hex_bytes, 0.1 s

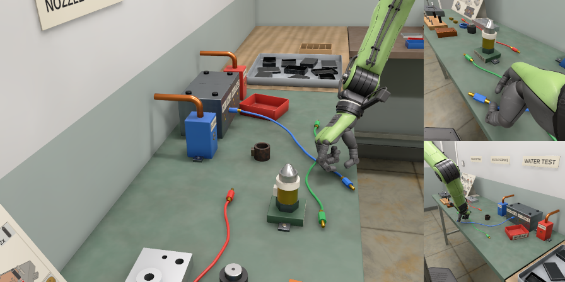R 280 535 869, 16 92 -37, -95 4 -30, 11, tips 17 28 107, 17 66 108, 6 44 74, -10 40 66. Base. Camera 1417, -2 45 89, 100 5 0

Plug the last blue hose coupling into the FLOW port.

8188068367D97FB82CE19800800800800800800800800800800800800800800800
